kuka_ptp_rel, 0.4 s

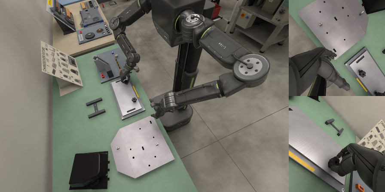R joints 63 23 -109 110 18 -81 105, 417 -14 936, 0 0 -100, 100 0 0, 10, tips 13 25 104, 13 58 104, 5 37 53, -9 36 47, -18 35 43. L joints 77 98 -113 121 89 -35 109, 351 331 1021, 23 -84 -48, -17 -52 83, 81, tips 13 11 103, 17 -89 104, 3 -90 105, -11 -90 102, -24 -88 86. Torso joints 892. Base. Camera 469 699 1701, -13 -56 -82, -92 38 -11

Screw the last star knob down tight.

R: PTP_REL {A1 -0.05, A2 0.10, A3 -0.07, A4 0.08, A5 -0.15, A6 0.00, A7 0.06}
R: GRIP(12.6)
R: SET_thumb({thumb_x -6.0, thumb_y -38.0, thumb_z 20.2})
R: SET_index({index_x -7.6, index_y 42.1, index_z 23.6})
L: PTP_REL {A1 -0.02, A2 0.16, A3 -0.01, A4 0.14, A5 -0.07, A6 0.03, A7 -0.02}
